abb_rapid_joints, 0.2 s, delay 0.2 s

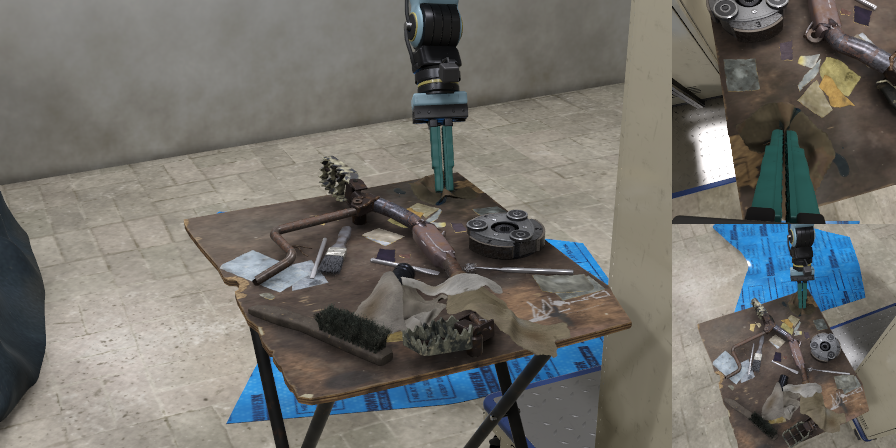R joints 61 85 23 112 -142 -4 -166, 491 -228 16, 17 50 -85, 95 -31 0, 3. Torso joints 732. Camera 1113 1072 638, -29 -85 -43, -94 34 -4
MoveAbsJ [61.4,85.4,22.8,112.2,-142.0,-3.6,-165.5], vmax, fine, tool0;
g_MoveTo 2.8;
Set_torso [732.2];

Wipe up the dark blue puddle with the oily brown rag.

MoveAbsJ [61.4,85.6,22.9,112.4,-142.0,-3.4,-165.6], vmax, fine, tool0;
g_MoveTo 5.5;
